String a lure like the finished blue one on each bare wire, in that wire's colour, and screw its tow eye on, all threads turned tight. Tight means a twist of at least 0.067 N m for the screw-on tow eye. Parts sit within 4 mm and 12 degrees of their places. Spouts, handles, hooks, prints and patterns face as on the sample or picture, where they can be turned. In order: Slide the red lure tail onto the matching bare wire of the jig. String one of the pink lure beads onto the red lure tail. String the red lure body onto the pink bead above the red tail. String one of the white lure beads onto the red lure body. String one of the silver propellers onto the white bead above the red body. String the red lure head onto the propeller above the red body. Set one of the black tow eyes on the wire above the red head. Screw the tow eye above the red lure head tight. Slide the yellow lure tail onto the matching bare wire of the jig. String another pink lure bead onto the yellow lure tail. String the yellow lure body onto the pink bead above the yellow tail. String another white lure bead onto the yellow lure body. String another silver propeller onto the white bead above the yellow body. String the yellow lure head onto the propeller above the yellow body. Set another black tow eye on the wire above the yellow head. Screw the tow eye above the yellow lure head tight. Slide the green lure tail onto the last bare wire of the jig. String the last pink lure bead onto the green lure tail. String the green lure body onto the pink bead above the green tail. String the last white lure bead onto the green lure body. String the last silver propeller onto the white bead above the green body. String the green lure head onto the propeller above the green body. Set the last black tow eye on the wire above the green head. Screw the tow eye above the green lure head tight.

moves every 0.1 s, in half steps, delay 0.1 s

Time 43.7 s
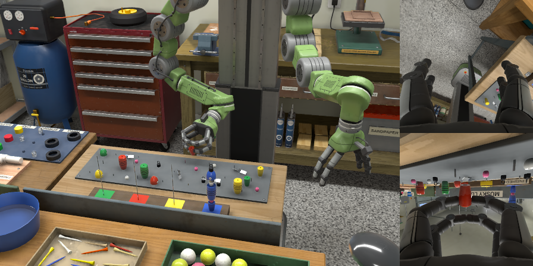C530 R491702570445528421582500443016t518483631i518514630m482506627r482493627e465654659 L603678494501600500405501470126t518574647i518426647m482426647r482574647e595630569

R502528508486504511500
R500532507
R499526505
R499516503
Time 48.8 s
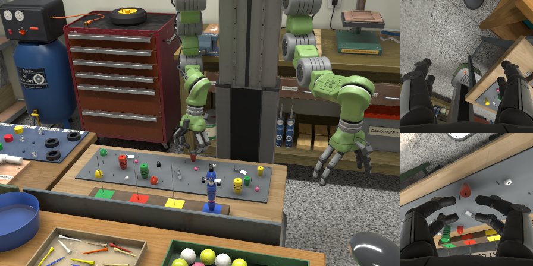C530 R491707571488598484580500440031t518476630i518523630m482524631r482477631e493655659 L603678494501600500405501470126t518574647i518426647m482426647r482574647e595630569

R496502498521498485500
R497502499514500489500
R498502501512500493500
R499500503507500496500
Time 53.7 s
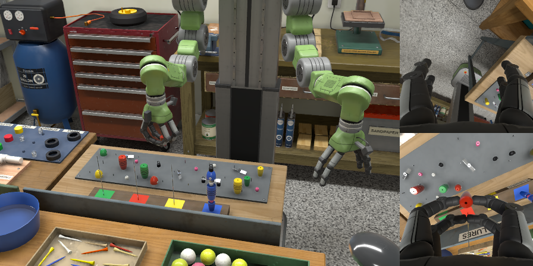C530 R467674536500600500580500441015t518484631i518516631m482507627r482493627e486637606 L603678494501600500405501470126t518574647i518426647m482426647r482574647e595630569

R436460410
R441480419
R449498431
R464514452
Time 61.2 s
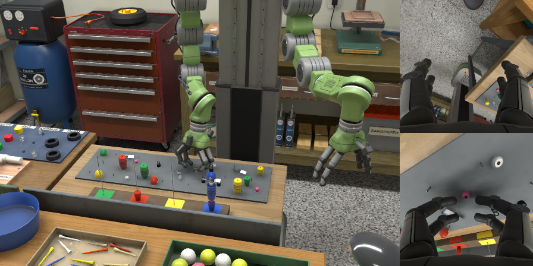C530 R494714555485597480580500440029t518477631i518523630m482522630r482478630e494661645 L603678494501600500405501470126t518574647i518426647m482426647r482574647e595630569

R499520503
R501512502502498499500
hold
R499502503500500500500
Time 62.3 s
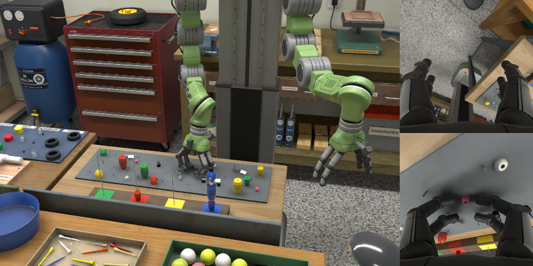C530 R494718555485597480580500441027t519479631i518522630m482522630r482478630e494661644 L603678494501600500405501470126t518574647i518426647m482426647r482574647e595630569

Ri500495500m500495500r500505500
Rt500502500i500495500m500495500r500505500
Rt500502500i500495500m500495500r500505500
R499500503t500503500i500495500m500495500r500505500
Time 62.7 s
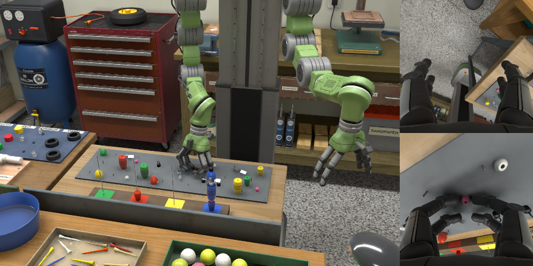C530 R494718555485597480580500441017t519483631i518516630m482516630r482484630e494661644 L603678494501600500405501470126t518574647i518426647m482426647r482574647e595630569

Rt500504500i500495500m500495500r500505500
Rt500504500i500495500m500495500r500505500
Rt500499500i500500501m500495500r500505500
Ri500501500m500495500r500505500
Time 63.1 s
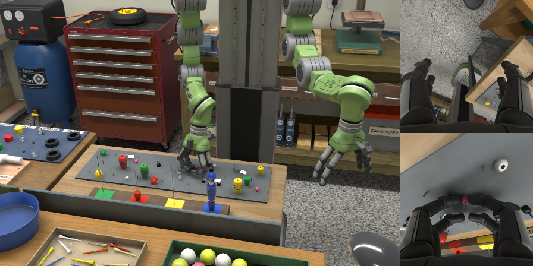C530 R494718555485597480580500441009t519486631i518511631m482510631r482490631e494661645 L603678494501600500405501470126t518574647i518426647m482426647r482574647e595630569

Rt500501499i500499499m500499500r500501500
Rt500504499i500495498m500498498r500502498
Rt500506498i500492497m500495496r500505496
Rt500506497i500491495m500493495r500507495
hold
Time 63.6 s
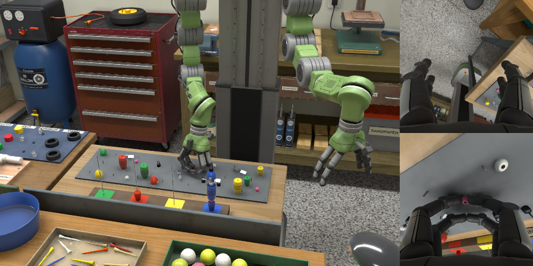C530 R494718555485597480580500441008t519487630i518510631m482506629r482494629e494661645 L603678494501600500405501470126t518574647i518426647m482426647r482574647e595630569

R498498501t500506497i500491496m500493497r500507497
R497484499i500491496
R492466495
R482446485
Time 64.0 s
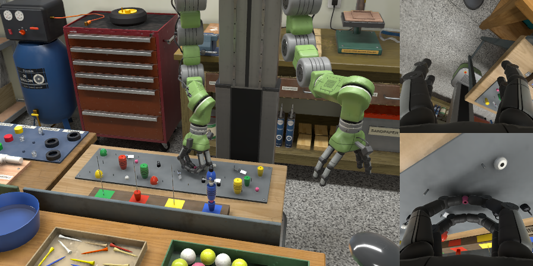C530 R494716555485597480580500441007t519487630i518510631m482506630r482494630e494661644 L603678494501600500405501470126t518574647i518426647m482426647r482574647e595630569

R470428474
R458412458
R447408448
R440408440
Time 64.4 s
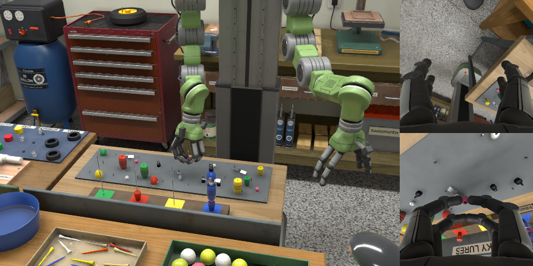C530 R487701548485597480580500441007t519487630i518510631m482506630r482494630e495659638 L603678494501600500405501470126t518574647i518426647m482426647r482574647e595630569

R437410438
R434412437
R433416435
R429422433
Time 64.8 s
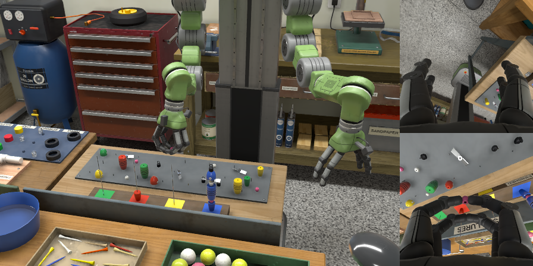C530 R474682535486597480580500441007t519487630i518510631m482506630r482494630e493654620 L603678494501600500405501470126t518574647i518426647m482426647r482574647e595630569

R427430430
R426446428
R427464430
R434486437
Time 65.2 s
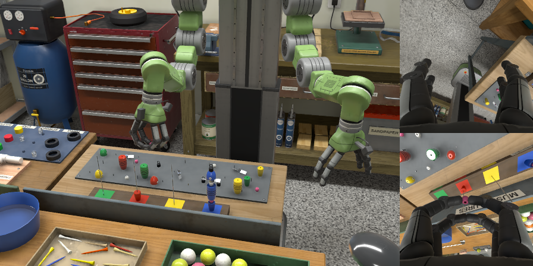C530 R459670520486597481580500441007t519487630i518510631m482506630r482494630e486644601 L603678494501600500405501470126t518574647i518426647m482426647r482574647e595630569

R446504449
R462514465
R478516478
R490514492
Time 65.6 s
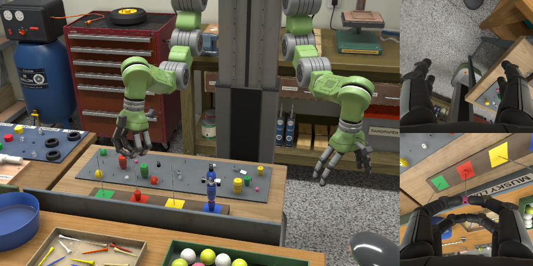C530 R448670509486597481580500441007t519487630i518510631m482506630r482494630e479638590 L603678494501600500405501470126t518574647i518426647m482426647r482574647e595630570

R497510499
hold
hold
hold
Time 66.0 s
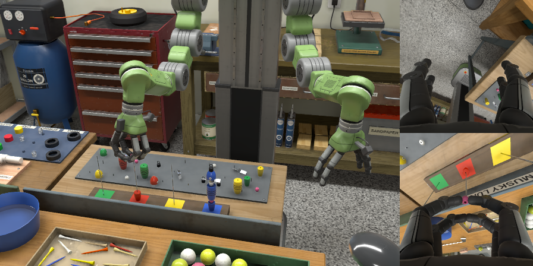C530 R448672508485597480580500441007t519487630i518510631m482506630r482494630e479639590 L603678494501600500405501470126t518574647i518426647m482426647r482574647e595630570

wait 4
R502502503
R504506502
R504512502
R501520502
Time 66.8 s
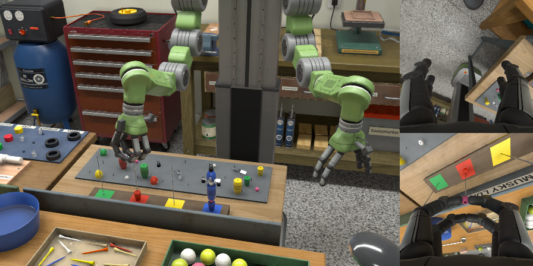C530 R448673508485597480580500441007t519487630i518510631m482506630r482494630e479639590 L603678494501600500405501470126t518574647i518426647m482426647r482574647e595630570

R499526503495500503500
R500528504488500507500
R501538506482500513500
R500548504476500519500
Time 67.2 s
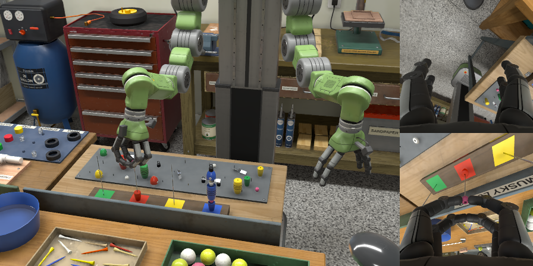C530 R448678508483596477580500441007t519487630i518510631m482506630r482494630e480643593 L603678494501600500405501470126t518574647i518426647m482426647r482574647e595630570

R500556504473500521500
R503556505472500519500
R503552505474500518500
R502548503477500516500
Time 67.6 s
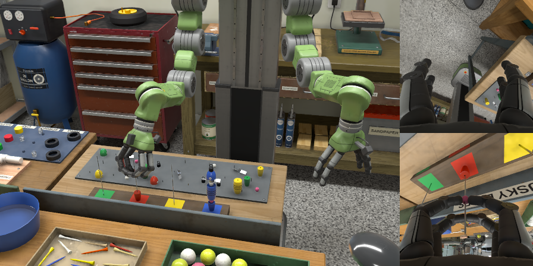C530 R448689508471587461580500441007t519487630i518510631m482506630r482494630e486653605 L603678494501600500405501470126t518574647i518426647m482426647r482574647e595630570

R502542503482500513500
R502536503486500508500
R500530504
R500526504
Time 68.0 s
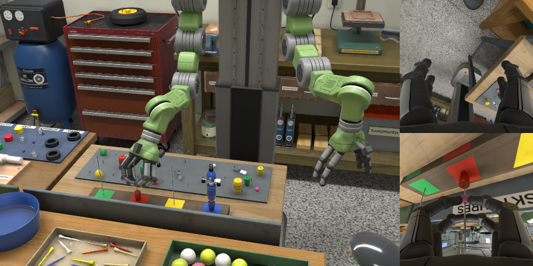C530 R448698508463579450580500440007t519487631i518510631m482506630r482494630e489658614 L603678494501600500405501470126t518574647i518426647m482426647r482574647e595630569

R499516503
hold
hold
hold
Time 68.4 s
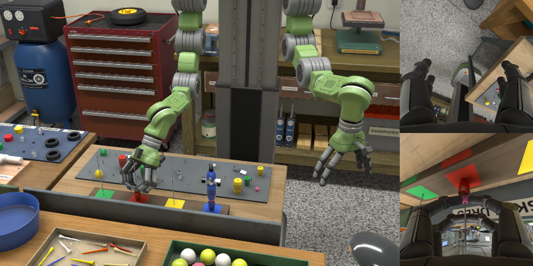C530 R448701508463578450580500440007t519487631i518510631m482506630r482494630e489659615 L603678494501600500405501470126t518574647i518426647m482426647r482574647e595630569

hold
R501500502t500505498i500493496m500495497r500505497
R501502502t500502499i500497499m500498499r500502499
Rt500499500i500501500m500501500r500499500
R499502503t500499500
Rt500498500i500502500m500502500r500498500
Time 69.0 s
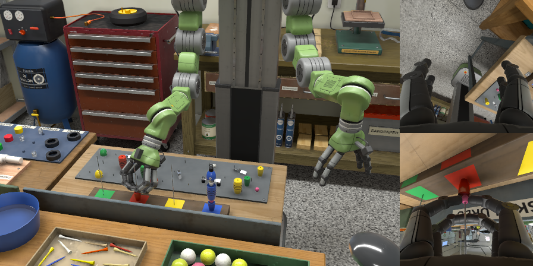C530 R448702508463578450580500440009t519486631i518511631m482506630r482494630e489659615 L603678494501600500405501470126t518574647i518426647m482426647r482574647e595630569

R500500504t500497500i500502500m500502500r500498500
R507488512t500494500i500506499m500507500r500493500
R515474521t500488499i500511499m500514500r500486500
R521464531505500497500t500485500i500515499m500519500r500481500
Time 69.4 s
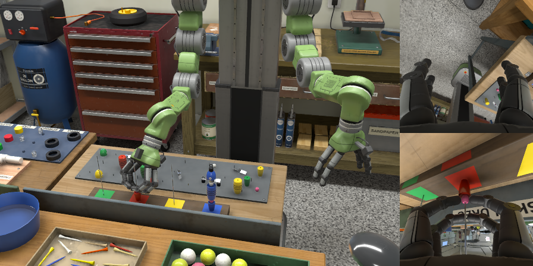C530 R449701509463578450580500440015t519483631i518514631m482509630r482491630e489659616 L603678494501600500405501470126t518574647i518426647m482426647r482574647e595630569

R523462542512500493500t500490500i500513500m500516501r500484501
R510464555516500488500t500496500
R489470570519500486500
R462474588525500483500m500502500r500498500
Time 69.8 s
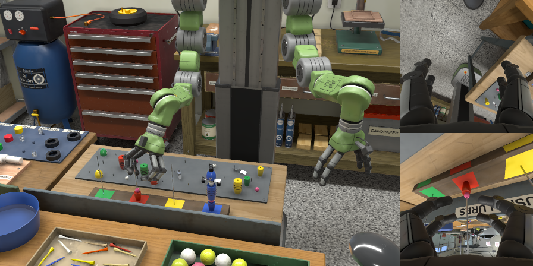C530 R453694517467583455580500440043t519470631i518528630m482528631r482472631e490659620 L603678494501600500405501470126t518574647i518426647m482426647r482574647e595630569

R444476600529500478500
R432480607532500476500
R426490610532500476500
R431510605533500478500
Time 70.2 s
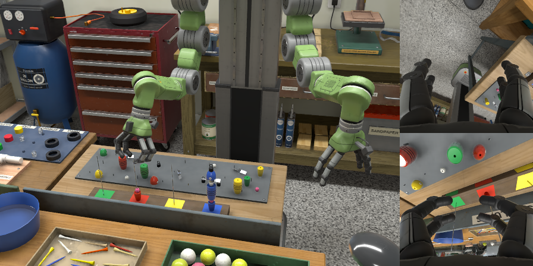C530 R443690537479593471581500441044t519470630i518529631m482529631r482471631e487657622 L603678494501600500405501470126t518574647i518426647m482426647r482574647e595630569

R436532599531500479500
R450550579528502481500
R467560557525502483500
R481554535519500489500
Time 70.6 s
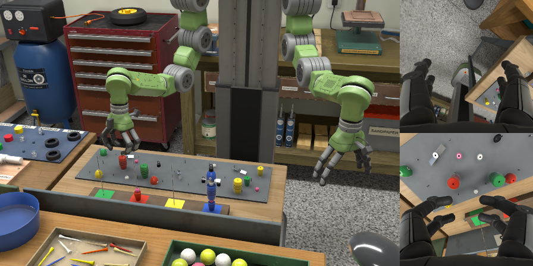C530 R431696557494599491581499441044t519470630i518529631m482529631r482471631e480654621 L603678494501600500405501470126t518574647i518426647m482426647r482574647e595630569

R490542522510500494500
R496526512503500498500
R500514507
hold
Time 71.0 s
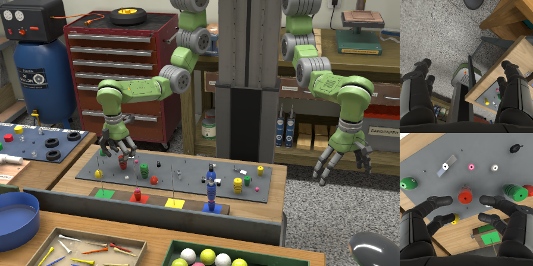C530 R428705562501600500580499441044t519470630i518529631m482529631r482471631e478654620 L603678494501600500405501470126t518574647i518426647m482426647r482574647e595630569

hold
hold
hold
hold
R498504501
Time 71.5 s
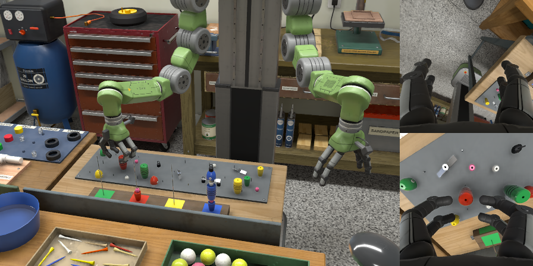C530 R428706562500600500580500441044t519470630i518529631m482529631r482471631e478654620 L603678494501600500405501470126t518574647i518426647m482426647r482574647e595630569

R497510499
R499520498
R499526498
R500518500
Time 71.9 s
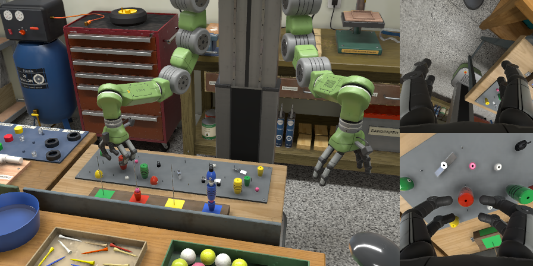C530 R428709562500600500580500441044t519470630i518529631m482529631r482471631e478655620 L603678494501600500405501470126t518574647i518426647m482426647r482574647e595630569

hold
R499498503
hold
hold
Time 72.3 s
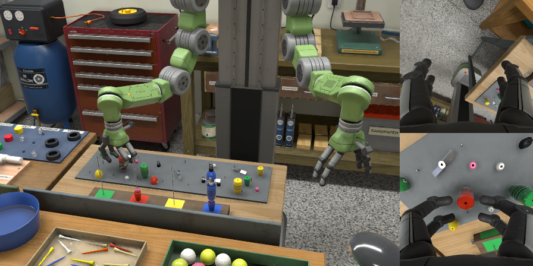C530 R427710562500600500580500441044t519470630i518529631m482529631r482471631e478655620 L603678494501600500405501470126t518574647i518426647m482426647r482574647e595630569

hold
R501502502t500507500i500494500m500494500r500506500
Rt500513500i500489500m500489500r500511500
R501502502i500488500m500488500r500512500
Rt500508500i500489500m500489500r500511500
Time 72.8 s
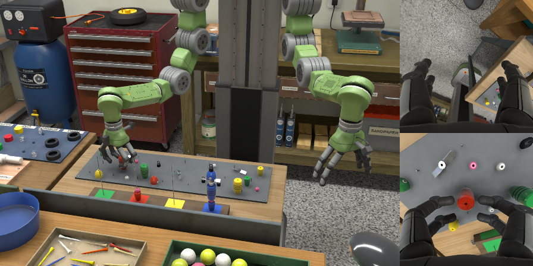C530 R427711562500600500580500441033t519476630i518525631m482525631r482475631e478655620 L603678494501600500405501470126t518574647i518426647m482426647r482574647e595630569

Rt500494500i500501500m500495500r500505500
Ri500498499m500499499r500501499
Rt500498498i500495497m500497498r500503498
Rt500506497i500488495m500491495r500509495
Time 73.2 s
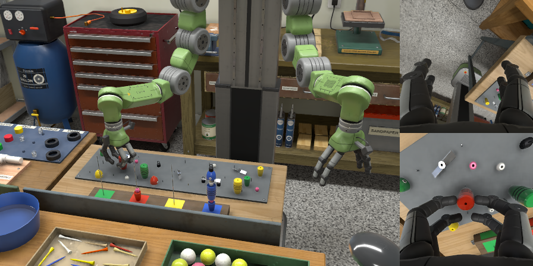C530 R428711562500600500580500441028t519477631i518520631m482516631r482484631e478655620 L603678494501600500405501470126t518574647i518426647m482426647r482574647e595630569

Rt500508497i500488495m500490495r500510495
R501496502t500508498i500489496m500492497r500508497
R502482499i500489496m500495499r500505499
R503462493
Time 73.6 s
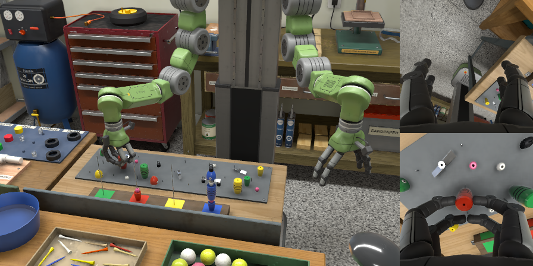C530 R427711562500600500580500441023t519478630i518517630m482507626r482493626e478655620 L603678494501600500405501470126t518574647i518426647m482426647r482574647e595630569

R508436479
R514416466i500488494
R520402448
R526396435
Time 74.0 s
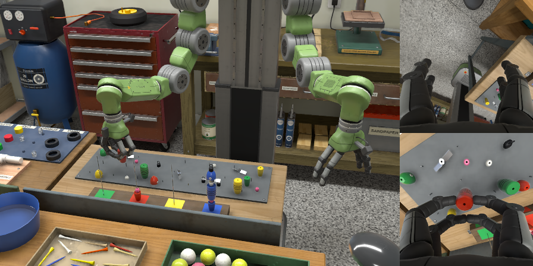C530 R429699557500600499580500441022t519479631i518517631m482507627r482493627e477652617 L603678494501600500405501470126t518574647i518426647m482426647r482574647e595630569

R530392426
R531396420
R534402416
R536410413
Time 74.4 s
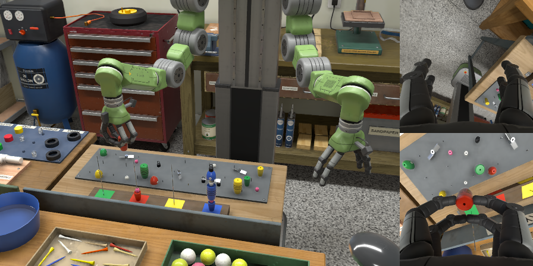C530 R435678542500600500580500441022t519479631i518517631m482507627r482493627e473640605 L603678494501600500405501470126t518574647i518426647m482426647r482574647e595630569

R539426406
R540446403
R537474410
R532496422
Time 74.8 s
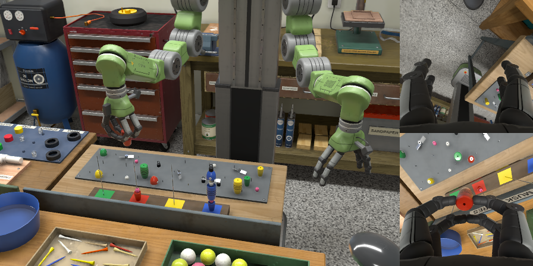C530 R443662523500600500580500441022t519479631i518517631m482507627r482493627e472627589 L603678494501600500405501470126t518574647i518426647m482426647r482574647e595630570

R524512443
R514516466
R505516485
R503512498
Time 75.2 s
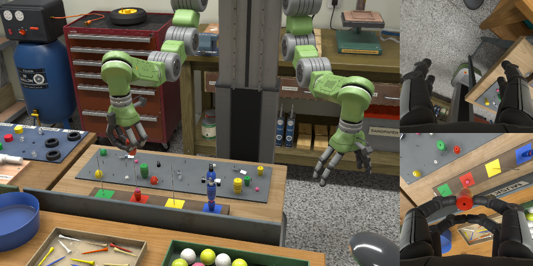C530 R448663509500600501580500441022t519479631i518517631m482507627r482493627e473625579 L603678493501600500405501470126t518574647i518426647m482426647r482574647e595630570

hold
R500502504
hold
hold
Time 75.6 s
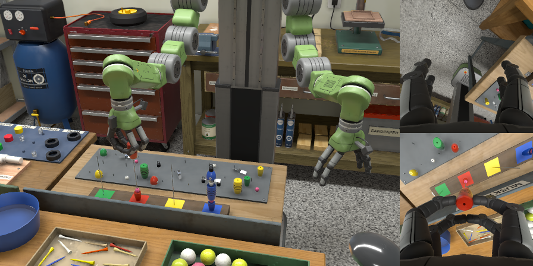C530 R448665509500600500580500441022t519479631i518517631m482507627r482493627e473626578 L603678494501600500405501470126t518574647i518426647m482426647r482574647e595630570

hold
hold
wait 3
R500496504
Re503456505
